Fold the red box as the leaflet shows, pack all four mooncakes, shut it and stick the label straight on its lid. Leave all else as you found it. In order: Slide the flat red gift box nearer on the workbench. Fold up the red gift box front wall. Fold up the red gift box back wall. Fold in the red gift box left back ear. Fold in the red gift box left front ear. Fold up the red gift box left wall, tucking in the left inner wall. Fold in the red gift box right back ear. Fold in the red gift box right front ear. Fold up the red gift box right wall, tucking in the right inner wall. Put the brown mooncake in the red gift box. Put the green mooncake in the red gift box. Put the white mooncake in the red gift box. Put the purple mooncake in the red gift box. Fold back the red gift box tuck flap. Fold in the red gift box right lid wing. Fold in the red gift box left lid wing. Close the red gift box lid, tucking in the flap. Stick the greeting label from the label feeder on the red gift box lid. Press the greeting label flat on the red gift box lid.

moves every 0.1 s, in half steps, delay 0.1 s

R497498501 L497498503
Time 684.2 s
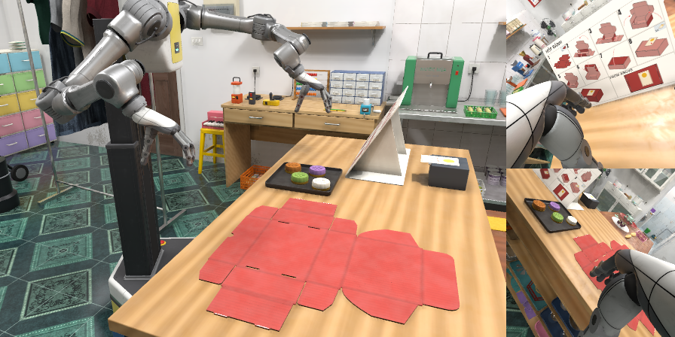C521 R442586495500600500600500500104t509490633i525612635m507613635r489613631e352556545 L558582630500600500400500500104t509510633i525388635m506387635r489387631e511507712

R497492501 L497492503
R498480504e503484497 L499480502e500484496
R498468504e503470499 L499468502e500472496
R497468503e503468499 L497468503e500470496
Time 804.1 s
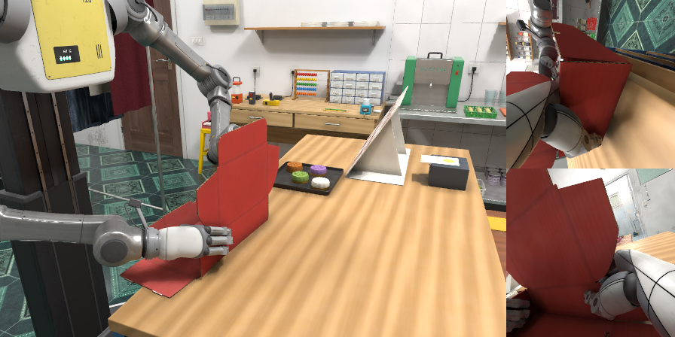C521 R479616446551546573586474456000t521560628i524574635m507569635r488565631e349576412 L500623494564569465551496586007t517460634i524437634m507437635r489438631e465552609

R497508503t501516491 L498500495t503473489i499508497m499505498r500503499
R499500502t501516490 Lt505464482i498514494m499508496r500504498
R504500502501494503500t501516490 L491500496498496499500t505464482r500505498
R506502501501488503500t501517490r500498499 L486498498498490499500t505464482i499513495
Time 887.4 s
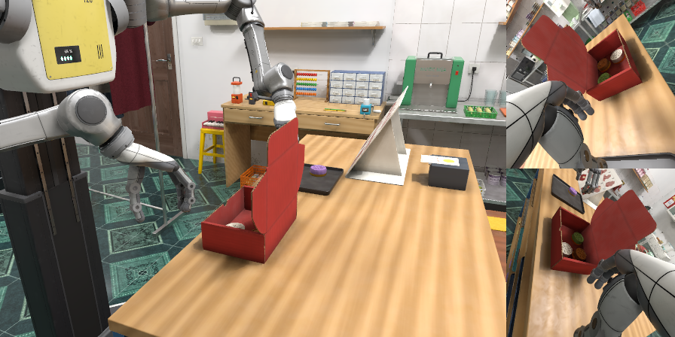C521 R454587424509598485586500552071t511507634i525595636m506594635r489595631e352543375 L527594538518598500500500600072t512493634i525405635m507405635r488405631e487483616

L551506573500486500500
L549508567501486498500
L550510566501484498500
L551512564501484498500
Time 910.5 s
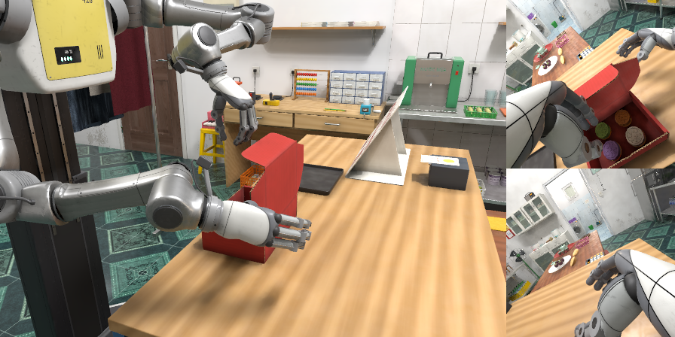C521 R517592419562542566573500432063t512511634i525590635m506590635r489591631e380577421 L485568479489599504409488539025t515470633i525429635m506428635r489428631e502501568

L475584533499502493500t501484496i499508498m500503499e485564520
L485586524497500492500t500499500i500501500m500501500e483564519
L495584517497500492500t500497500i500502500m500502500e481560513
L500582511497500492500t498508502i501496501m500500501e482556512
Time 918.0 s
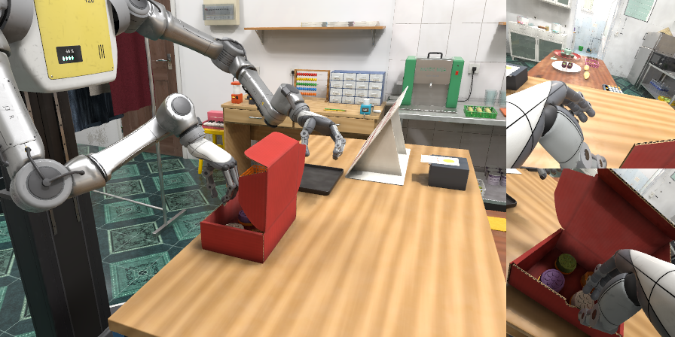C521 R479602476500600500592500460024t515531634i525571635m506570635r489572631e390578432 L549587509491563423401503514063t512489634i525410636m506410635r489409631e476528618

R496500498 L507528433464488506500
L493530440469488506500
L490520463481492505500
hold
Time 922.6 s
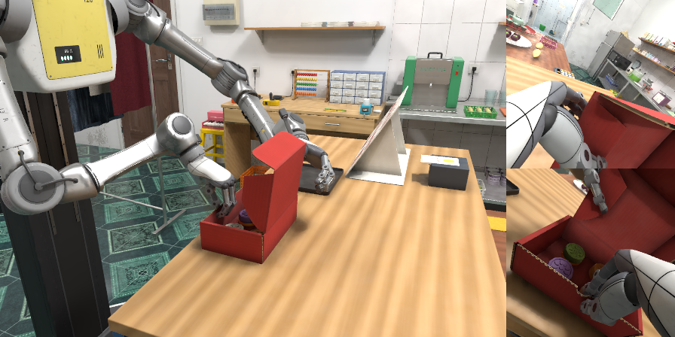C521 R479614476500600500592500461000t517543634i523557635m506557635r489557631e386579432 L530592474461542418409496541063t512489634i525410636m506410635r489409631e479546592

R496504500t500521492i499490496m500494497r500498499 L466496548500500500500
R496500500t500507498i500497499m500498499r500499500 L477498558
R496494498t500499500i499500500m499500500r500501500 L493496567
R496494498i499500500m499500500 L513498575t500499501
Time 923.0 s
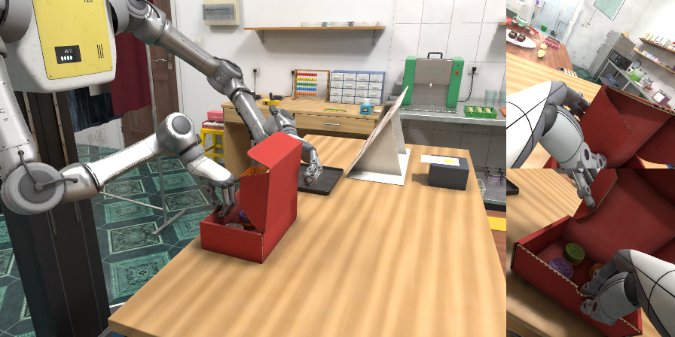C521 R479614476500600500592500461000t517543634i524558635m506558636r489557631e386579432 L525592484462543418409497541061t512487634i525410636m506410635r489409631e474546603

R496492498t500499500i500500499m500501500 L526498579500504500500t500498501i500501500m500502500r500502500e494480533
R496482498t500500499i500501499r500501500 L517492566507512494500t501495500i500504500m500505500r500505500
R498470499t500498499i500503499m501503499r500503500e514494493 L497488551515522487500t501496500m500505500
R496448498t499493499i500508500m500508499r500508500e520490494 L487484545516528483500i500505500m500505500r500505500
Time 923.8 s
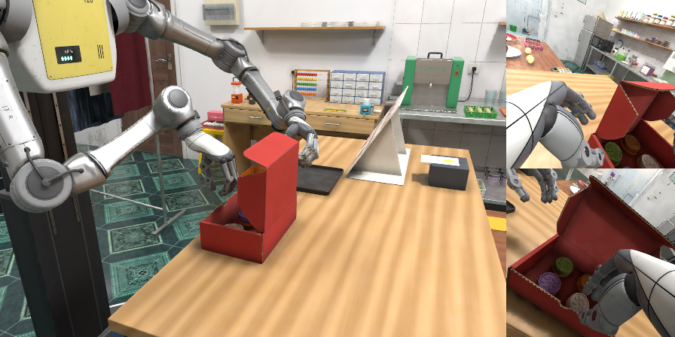C521 R479595475500600500592500461025t515530634i524571635m506572635r489571631e391577431 L525589510451561438422501563044t514477633i525417635m506417635r489416631e477528616

R518386499498500499500i500505500e572470516 L482488545518530484500i500499500
R529394499e575464518 L482488545518530484500
R538402499e581454514 L481488542517528486500t500501500
R551412498500502500500e588436489 L489492526511518490500
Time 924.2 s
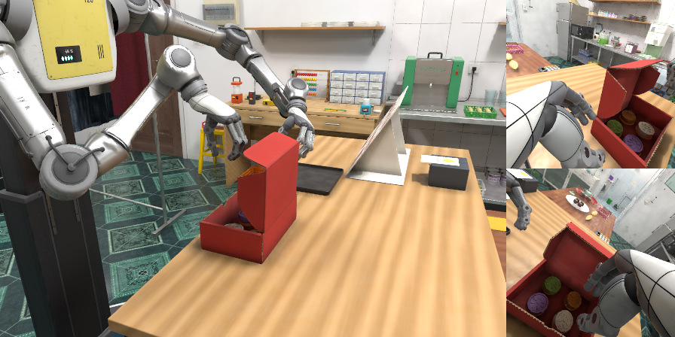C521 R484572475501600500592499461037t514524634i524578636m506578635r489578631e405571434 L522588521448574457437501578049t513481634i525417635m506417635r489416631e480517619

R561426496e593416462 L494496508
R572448495499500497500e584406448
R579470493e571406448
R581492490e557414455
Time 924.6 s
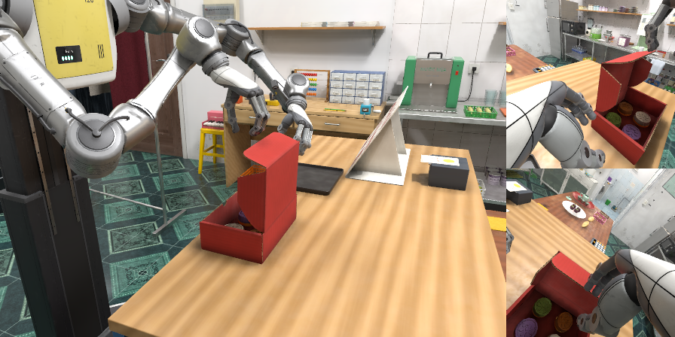C521 R498559475501600499592498460038t514524634i524578636m506578635r489578631e423555428 L522588523448577462442501581049t513482634i525417635m506417635r489416631e481513620

R578508486501502498500e540438474
R571522483e523466493
R562528484502500496500
R536520487
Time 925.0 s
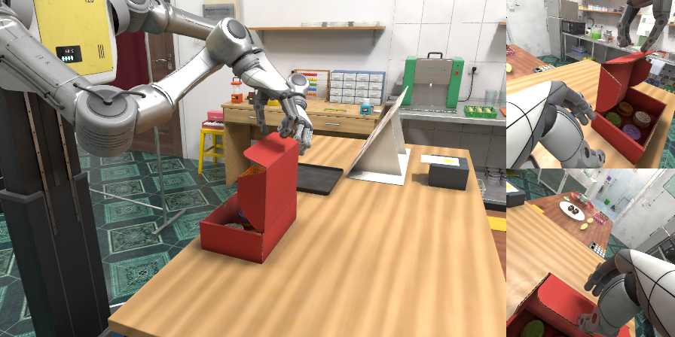C521 R515561472501600498591499459038t514524634i524578636m506578635r489578631e432542423 L522588523448577462442500581049t513482634i525417635m506417635r489416631e481513620

R510508493
hold
hold
R496500498
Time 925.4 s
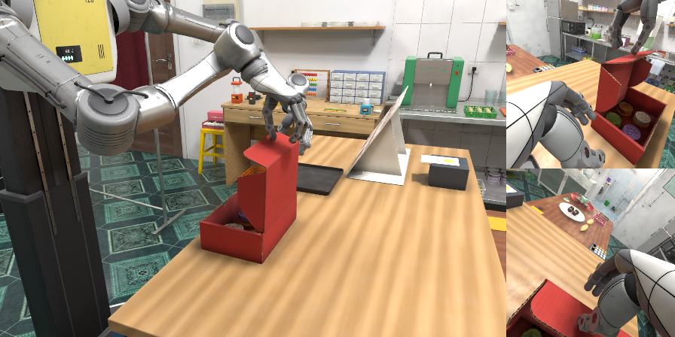C521 R518563471502600499591498460038t514524634i524578636m506578635r489578631e433541423 L521587523448577462442500581049t513482634i525417635m506417635r489416631e481513620

hold
R498500499
hold
R496500500
hold
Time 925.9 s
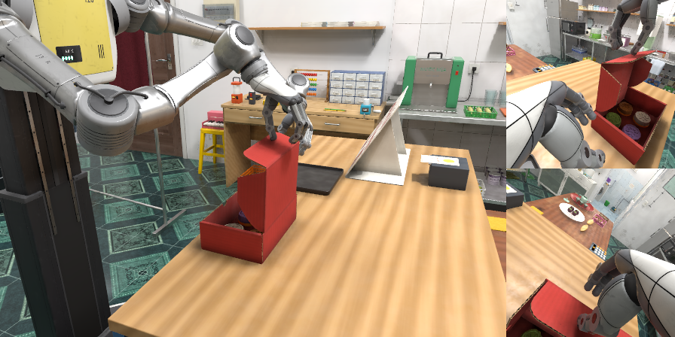C521 R519563471502600499591498460038t514524634i524578636m506578635r489578631e432541423 L522588523448577462442500581049t513482634i525417635m506417635r489416631e481513620

hold
hold
R499526497505500513500e510482493
R500552496511500525500e512478492
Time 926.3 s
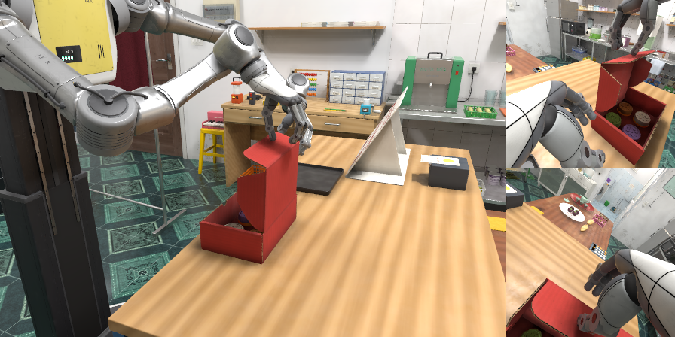C521 R518564471501600499591499460038t514524634i524578636m506578635r489578631e432542423 L521587523448577462442500581049t513482634i525417635m506417635r489416631e481513620

R501548494513502530500e512486507
R497530497513502530500e511500525
R490516502512500527500e510502526
R482512505509498519500e504502515
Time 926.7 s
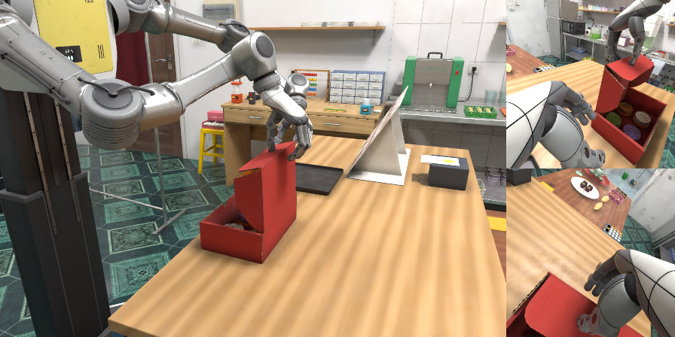C521 R518573471479597509589522460038t514523634i524578636m506578635r489578631e435539424 L522588523448577462442500581049t513482634i525417635m506417635r489416631e481513620

R469510510500500500500
R457514514493500482500
R451516518488500473500
R453518518488500473500
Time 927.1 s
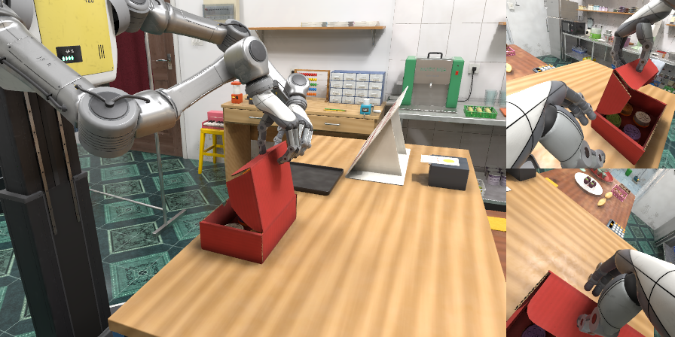C521 R511575474482598508590519460038t514523634i524578636m506578635r489578631e432543424 L522588523448577462442500581049t513482634i525417635m506417635r489416631e481513620

R454520519488500473500
R455524517490500474500m501500500
R455526517488500473500
R457528518485500469500t500501500i501499500e468528493
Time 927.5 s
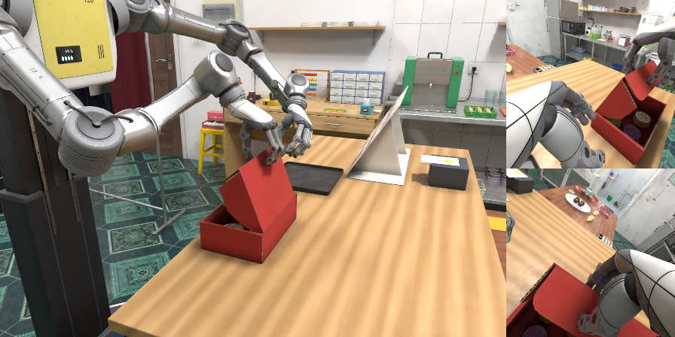C521 R503579477502600499591498459039t514523634i524578636m507578635r489578631e424551422 L522588523448577462442500581049t513482634i525417635m506417635r489416631e481513620

R460530517484500467500m500499500
R460532515487498466500
R462534516487498466500
R465536515484500467500
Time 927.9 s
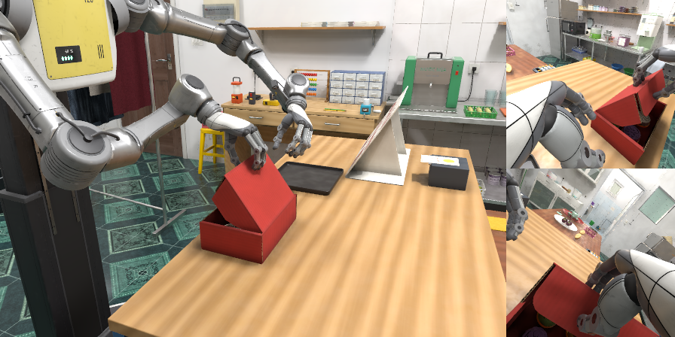C521 R496585480525596489588472461039t514523634i525578636m507578635r489578631e417557421 L521587523448577462442500581049t513482634i525417635m506417635r489416631e481513620

R468538514484500467500e475522507
R469538510485500465500t500502499i499499499e478518506
R472540509487500466500e479520508
R474542510487498466500m499499500e480522515
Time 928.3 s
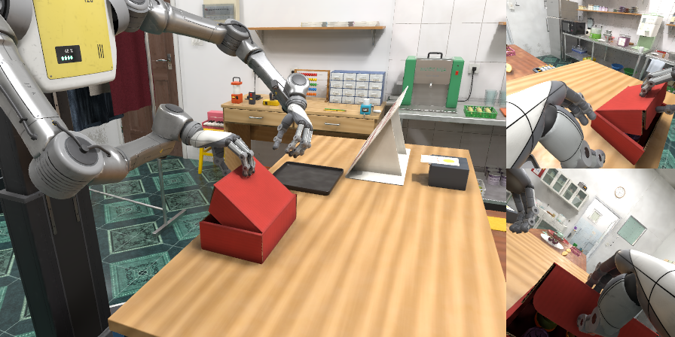C521 R491592483548585478577447465038t514524634i525578635m507578635r489578631e411562422 L522587523448577462442500581049t513482634i525417635m506417635r489416631e481513620

R476544509485498465500t500501500i500498500m499498500e483520519
R480542506486498468500t500503500i500499500r500497500e488518523
R488526503492500479500t500506499i500497500m500497499r500495500e494510515
R493510501497500492500t500506499
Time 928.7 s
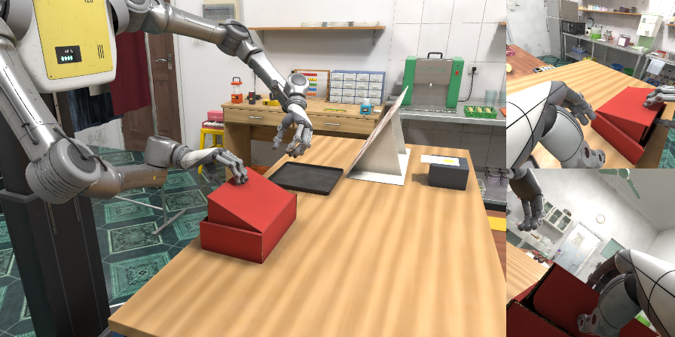C521 R488600484566569470563428472038t514524634i525578635m506578636r489577631e407567426 L521587523448577462442500581049t513482634i525417635m506417635r489416631e481513620

Rt500506499r500499500
Rt500506499i500497499
R496498498501500503500t500506499r500499500
R489502500506500511500t500506499
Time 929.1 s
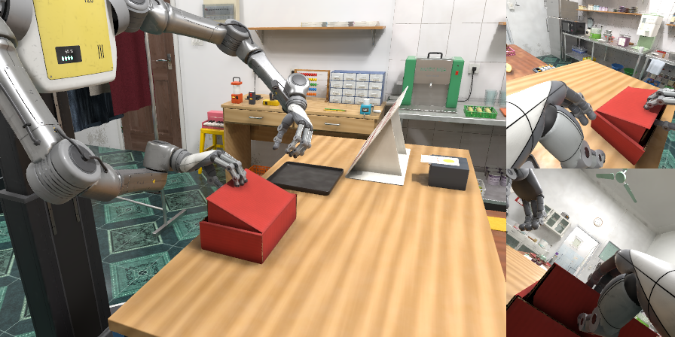C521 R487601484567568470562427472037t514525633i525578635m506578635r489576631e407567427 L522588523448577462442500581049t513482634i525417635m506417635r489416631e481513620

R482506501512500523500t500504500i500498500r500499500
R479508504513500530500t499500500i500499500m500499500
R479506504513500530500t500498500i500500501m500500501r500501500
R482512505512500527500t499496500i500501500m500501500e495500496
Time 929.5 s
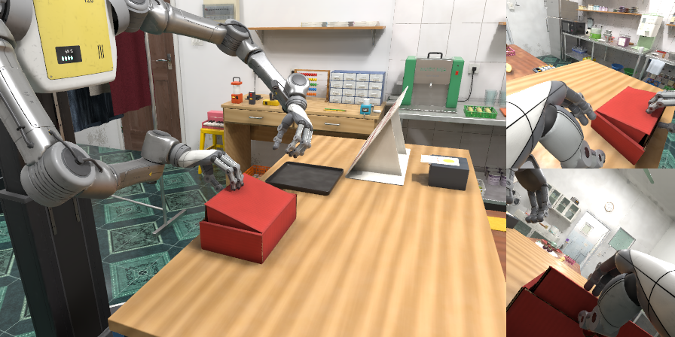C521 R484603485554581476574441467034t515528633i525577635m506578636r489576631e405568425 L521587523448577462442500581049t513482634i525417635m506417635r489416631e481513620

R487516505511500525500i500501500r500502500e499500497
R490520502510500522500t500497500i500501499m500500499r500502500e498502499
R494522499509500515500t500497500i500502500m500501499r500503500e497504501
R496522498503500508500r500502500e497502503
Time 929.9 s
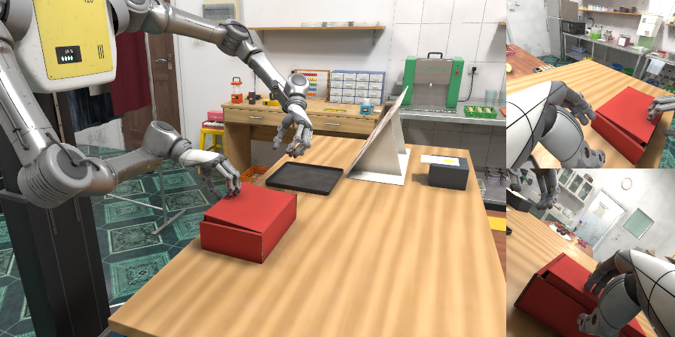C521 R481607486539590483583457463040t514524633i525579635m506581636r489578632e404569425 L522588523448577462442500581049t513482634i525417635m506417635r489416631e481513620

R496520498e498502505
R498512499
R496498498
R490466498
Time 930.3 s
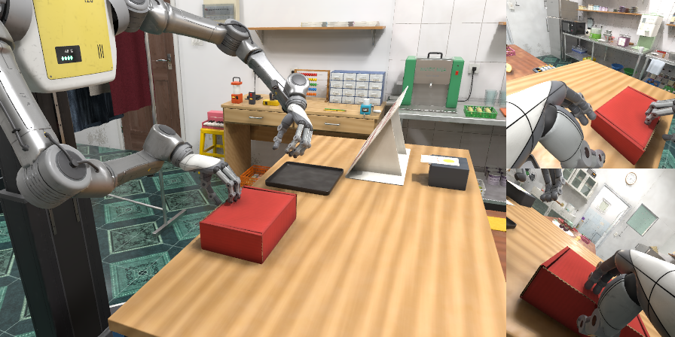C521 R481610486537591483584459463043t514522633i525581635m506582635r489579632e403569425 L521587523448577462442500581049t513482634i525417635m506417635r489416631e481513620

R486440496r500502500e509490489
R488452497t500498501r500503500
R494480499i500501500
hold
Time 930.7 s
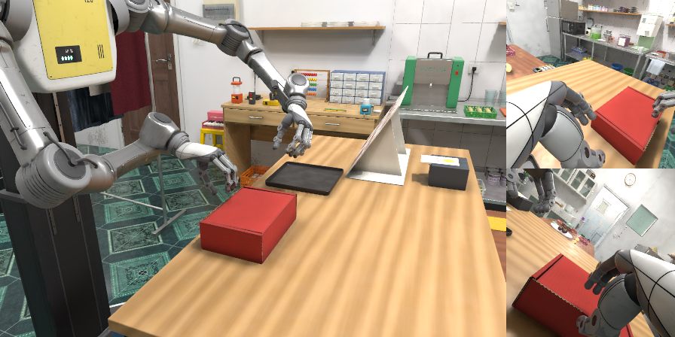C521 R479602486537591483584460463044t514521634i525581635m506582635r489582632e403568423 L521587523448577462442500581049t513482634i525417635m506417635r489416631e481513620

hold
hold
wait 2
R498496499
hold
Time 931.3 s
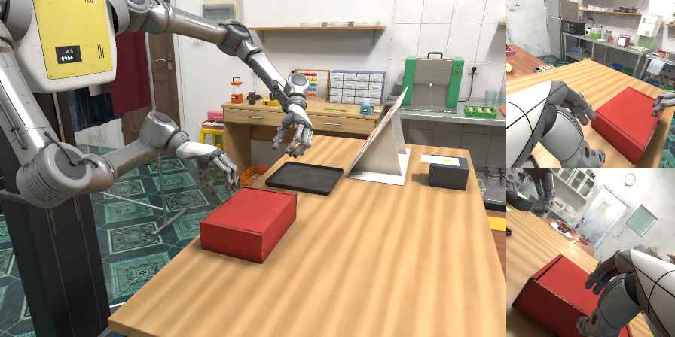C521 R479602486537591483584459463045t514520634i525581635m506582635r489582632e404568423 L521588523448577462442500581049t513482634i525417635m506417635r489416631e481513620

hold
hold
R498466471500500496500t501504500i500497500m500497500r500496500 L492476492501506494500t499504500i500497500m500496500r500497500
R497434437497500492500t501506500i500495500m500496500r500495500e499474443 L489456484501510487500t499505500i500495500m500495500r500495500
R494424419496500489500m500496500r500495500e495464426 L488446482500512485500
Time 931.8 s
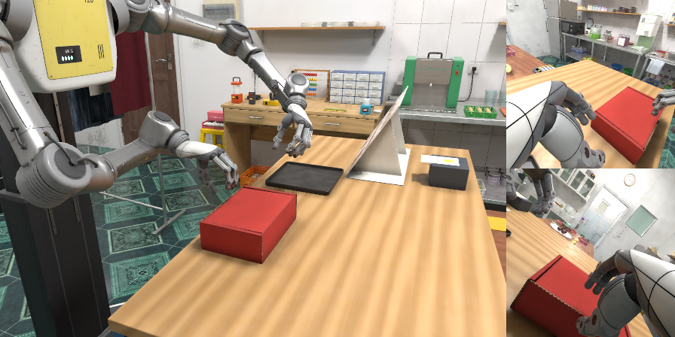C521 R480599484538591483583458463044t514521634i525581635m506581635r489582632e403567421 L521586523449578463443501582050t513482634i525416635m506416635r489416631e481512620

R492428414496500489500t501505500i500495500m500496500r500494500e489462425 L487448481500514485500m500498500
R490432415495500491500i500495500m500496500e481462424 L489448484500514485500t500501500
R486436413495500491500m500496500e475458423 L489448484500512485500
R485440410496500489500t500506499i499497500m500499500e469454421 L489448484500512485500
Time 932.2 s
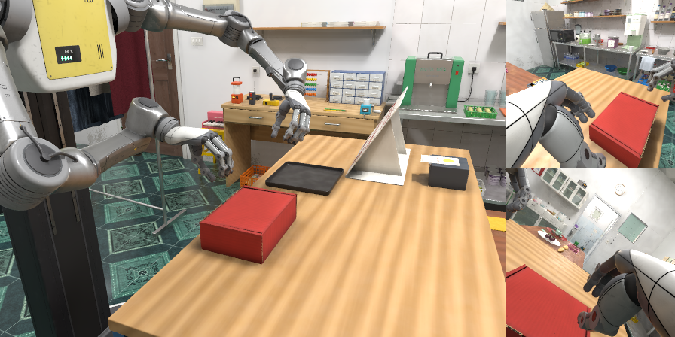C521 R479584467544588481580452465031t515527634i525574635m506575635r489574632e401560405 L520576519455583468451507587059t513486634i525412635m506412635r489411631e482505621

R483442409496502489500t500501500i499500500e464450423 L489448484502512486500
R484442408495502491500m500499500e459448425 L490448483502514486500
R482444407495500491500i500501500e452442426 L490448483500514485500
R482446407496500489500e443438427 L489450484499512487500
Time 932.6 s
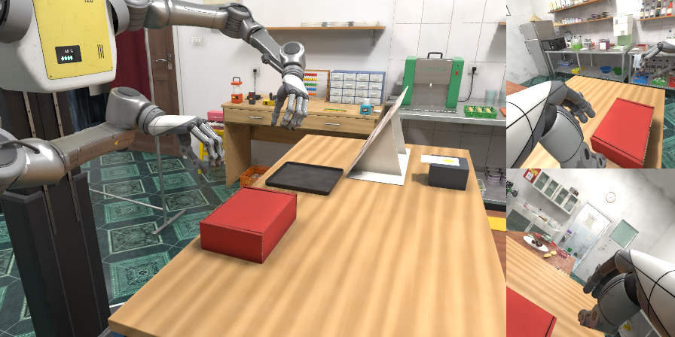C521 R476571447550584478577445466027t515530634i524572635m506574635r489573632e392549388 L518565516462588473460511591059t513487634i525412635m506412635r489411631e483498621

R480446406496500489500e438432431 L489448484499512487500
R478448407495500491500e432428435 L489448484500512485500
R479448408496500489500e427424442 L489448484502512486500
R480448406496500489500e424420449 L491448485502512486500
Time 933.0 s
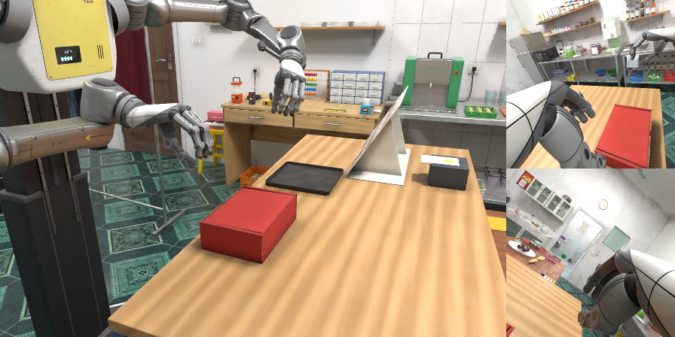C521 R473560428555580476573440468027t515529634i524573635m506573635r489573632e379535373 L517555513470592476470515594059t513487634i525412635m506412635r489411631e484492621

R479450403496500489500e423416457 L492448483500514485500
R477450404496500489500e419414465 L492450483500514485500
R477450404496500489500e420412473 L491448485500512485500
R478452405495500491500e424410480 L491448485500512485500
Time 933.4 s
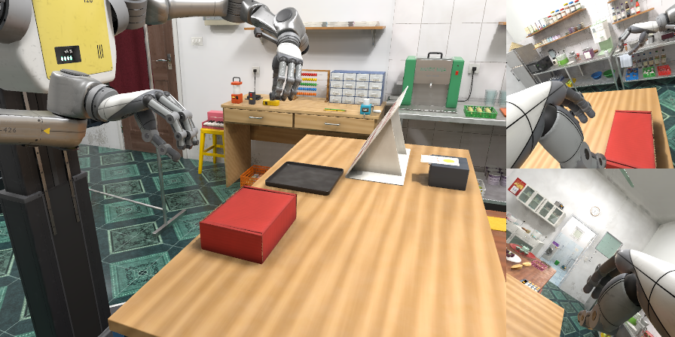C521 R469549407561575474568433470027t515529634i524573635m506573635r489573632e362517363 L516545510478595479481517597059t513487634i525412635m506412635r489411631e485486619

R478452405496500489500e429412488 L491448485502512486500
R477452404496500489500 L493450486502512486500
R477452404496500489500 L493450486500512485500
R478452407495500491500 L493448486499514487500
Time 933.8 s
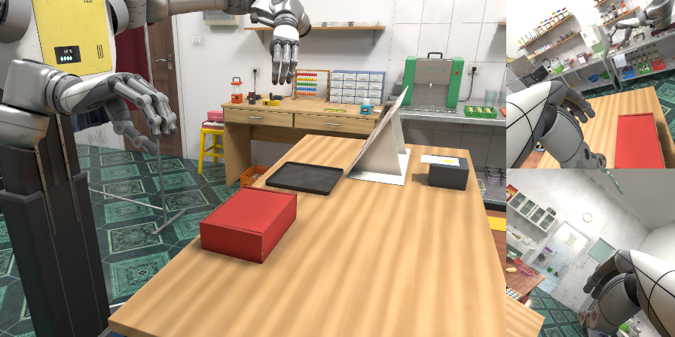C521 R465539387566569472564428472027t515529634i524573635m506573635r489573632e345498361 L515534507487597481492518598059t513487634i525412635m506412635r489411631e485480618

R478454407495500491500 L493448486499514487500
R477454404496502489500 L493448486500512485500
R478456412496502489500 L493452486502512486500
R485472445 L495470491501508492500
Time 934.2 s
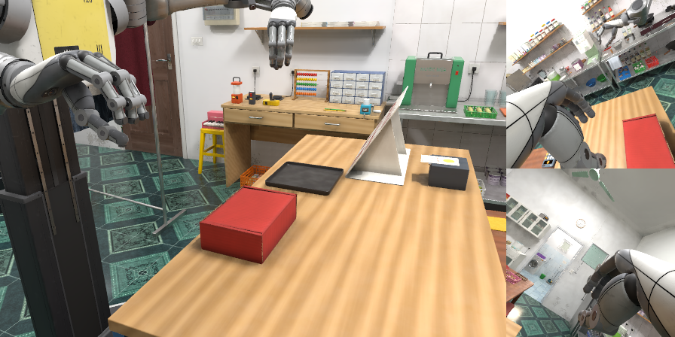C521 R460529366571564469558423474027t515529634i524573635m506573635r489573632e333483363 L514523503496598482503518598059t513487634i525412635m506412635r489411631e486475616

R494490480
hold
hold
hold
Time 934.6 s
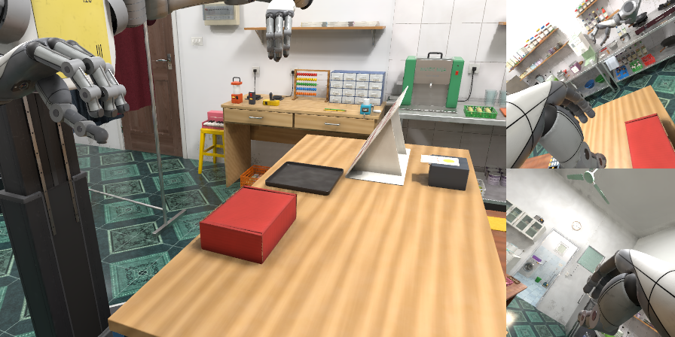C521 R459525359572562469557421475027t515529634i524573635m506573635r489573632e331478364 L514520502499598483507517598059t513487634i525412635m506412635r489411631e487473614

hold
R496498505 L496498505
R498498505 L497498507
L499498506
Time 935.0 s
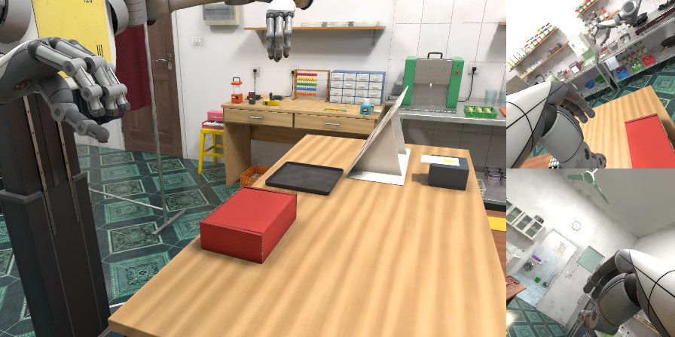C521 R459525359572562468557421475027t515529634i524573635m506573635r489573632e331478364 L514520502499598483507517598059t513487634i525412635m506412635r489411631e487473615

hold
hold
hold
B500500501
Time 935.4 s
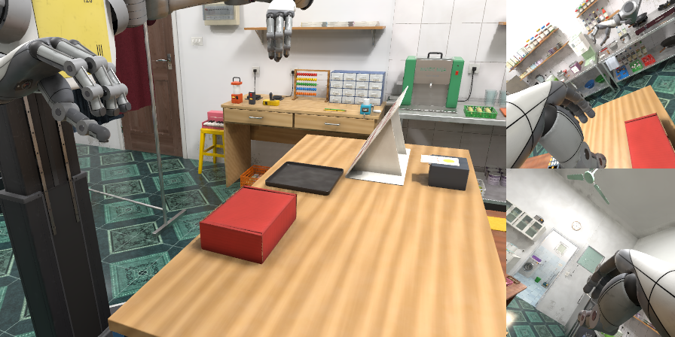C521 R459525359572562468557421475027t515529634i524573635m506573635r489573632e331479364 L514520503499598483507517598059t513487634i525412635m506412635r489411631e486473615

B502501507
B505503517
B507505527
B510506536
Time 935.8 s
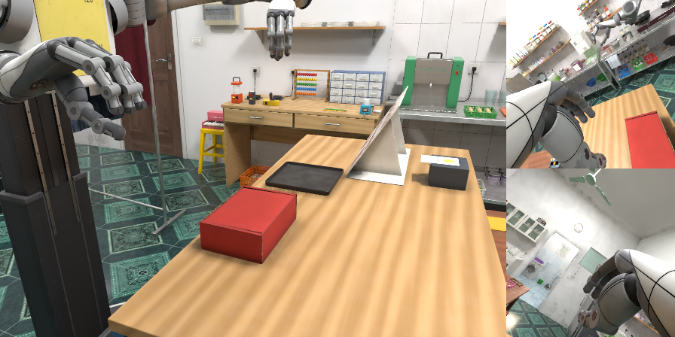C521 R465525362573562471557421477027t515529634i524573635m506573635r489573632e335479363 L516519507500599483504517598059t513487634i525412635m506412635r489411631e485473618

R501496507 B512508545
B515510554
B516511562
B518512568
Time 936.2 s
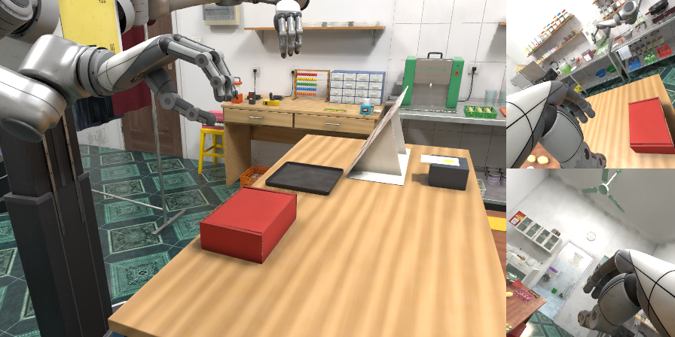C521 R493525380576562482560421485027t515529634i524573635m506573635r489573632e361479362 L523520531502598483490517598059t513487634i525412635m506412635r489411631e477474634

B519513573
B521514577
B521515581
B522515583
